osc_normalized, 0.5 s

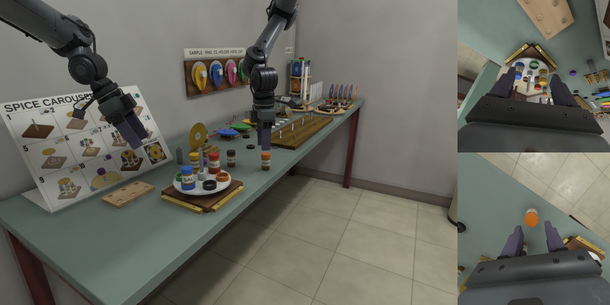R 151 -231 875, -1 0 -100, -68 73 0, 44. L 350 102 954, -34 -30 -89, 64 -77 0, 70. Base. Camera -258 527 1164, 55 -76 -35, -81 -58 -3

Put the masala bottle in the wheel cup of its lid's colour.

[-0.030, -0.058, -0.059, -0.001, 0.002, 0.032, 0.06, 0.002, 0.002, 0.000, 0.000, 0.000, 0.000, -0.49, 0.000, 0.000, 0.000]
